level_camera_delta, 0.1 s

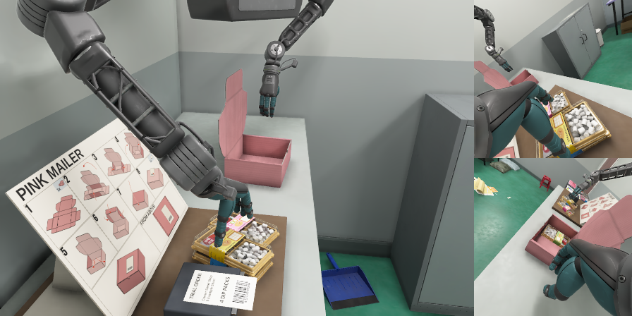R 138 408 1379, 3 99 14, -27 15 -95, 31, tips 15 24 124, 21 70 125, 3 69 125, -13 71 122. L 0 445 659, 5 100 6, -54 7 -84, 96, tips 15 9 124, 21 -102 125, 4 -103 125, -13 -103 122. Base. Camera 1358, 1 40 92, 100 -1 0

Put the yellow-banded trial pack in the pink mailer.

R500500500500500500499t500499500i500499500r500501500 L498500489500501501500t500500500i500501500m500500500r500500500 B500500500
